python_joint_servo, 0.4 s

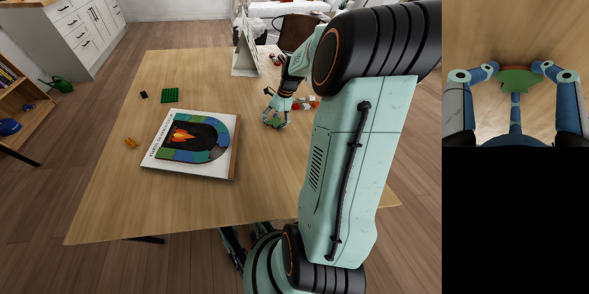R joints 35 19 95 9 56 71, 423 -278 18, 0 0 -100, -35 -94 0, 62, tips 0 -38 147, 33 19 147, -35 21 147. Torso joints 69. Base. Head -26 54. Camera 73 178 522, 52 -26 -81, -44 -90 0
arm.servo_j([0.603, 0.329, 1.652, 0.156, 0.970, 1.247])
arm.gripper.move(0.062)
arm.move_thumb(0.000, -0.038, 0.147)
arm.move_index(0.033, 0.019, 0.147)
arm.move_middle(-0.035, 0.021, 0.147)
torso.move(0.069)
base.move(0.000, 0.000, 0.000)
head.move(-0.457, 0.951)

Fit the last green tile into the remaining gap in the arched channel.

arm.gripper.move(0.041)
arm.move_thumb(0.000, -0.023, 0.143)
arm.move_index(0.016, 0.010, 0.141)
arm.move_middle(-0.015, 0.009, 0.140)
